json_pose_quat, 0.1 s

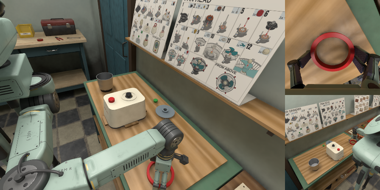R 581 -381 19, 0 0 -100, -64 -77 0, 111. Base. Camera 365 -591 615, 40 71 -58, 88 -47 3
{"arm": {"position": [0.581, -0.381, 0.019], "rotation": [0.000, 0.940, -0.340, 0.000], "gripper": 0.111}, "base": [0.000, 0.000, 0.000]}

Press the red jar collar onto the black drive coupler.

{"arm": {"rotation": [0.001, 0.940, -0.341, 0.001], "gripper": 0.102}}
